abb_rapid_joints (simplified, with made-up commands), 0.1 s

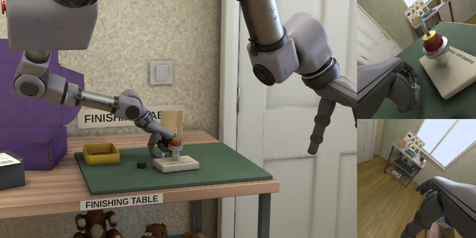R joints -45 118 120 16 -27 104, 487 -386 271, 0 0 -100, 100 0 0, 96, tips 15 -12 123, 26 105 124, 5 106 125, -16 106 122, -40 102 103. L joints -21 36 97 26 -38 15, 378 477 21, 2 0 -100, -100 -8 -2, 3, tips 15 -31 108, 22 -55 109, 5 -43 72, -11 -40 64, -27 -38 57. Torso joints 787. Base. Camera -78 -1260 524, 27 94 -20, 96 -28 0
T_ROB_R: MoveAbsJ [-44.9,117.8,119.6,16.1,-26.7,103.5], v10, fine, tool0;
T_ROB_R: g_MoveTo 96.0;
T_ROB_R: Set_thumb [15.0,-12.0,123.1];
T_ROB_R: Set_index [25.9,105.4,124.4];
T_ROB_R: Set_middle [5.0,106.3,125.3];
T_ROB_R: Set_ring [-16.1,106.2,121.7];
T_ROB_R: Set_little [-39.7,102.0,103.2];
T_ROB_L: MoveAbsJ [-20.9,36.2,97.2,25.6,-37.6,14.5], v10, fine, tool0;
T_ROB_L: g_MoveTo 2.6;
T_ROB_L: Set_thumb [15.2,-31.5,108.3];
T_ROB_L: Set_index [21.6,-54.7,109.3];
T_ROB_L: Set_middle [5.0,-43.5,71.8];
T_ROB_L: Set_ring [-11.4,-40.2,63.5];
T_ROB_L: Set_little [-27.1,-37.8,57.4];
Set_torso [787.2];
Set_base [0.0,0.0,0.0];

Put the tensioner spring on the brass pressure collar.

T_ROB_R: MoveAbsJ [-44.8,117.7,119.6,16.2,-26.7,103.4], v10, fine, tool0;
T_ROB_L: MoveAbsJ [-22.5,37.3,101.9,21.3,-40.8,22.0], v200, fine, tool0;
T_ROB_L: g_MoveTo 0.0;
T_ROB_L: Set_thumb [16.3,-36.9,106.8];
T_ROB_L: Set_index [21.5,-49.7,107.9];
T_ROB_L: Set_middle [5.0,-43.5,68.8];
T_ROB_L: Set_ring [-11.4,-40.2,60.5];
T_ROB_L: Set_little [-27.1,-37.8,55.4];
Set_base [0.0,0.1,0.0];
